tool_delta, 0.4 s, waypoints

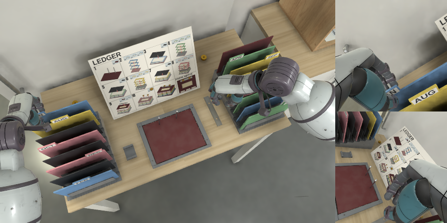R 192 864 389, 2 100 0, -90 2 43, 13, tips 21 41 153, 34 75 155, 9 75 154. L -451 858 335, -4 99 12, 35 13 -93, 13, tips 21 -41 153, 34 -74 154, 9 -75 155. Base. Camera 1114, -1 93 38, 100 1 0

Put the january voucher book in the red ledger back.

R500500500500500500501t500500500i500500500m500500501 L499500500501499501487t501489499i496512497m497509498 B500500500
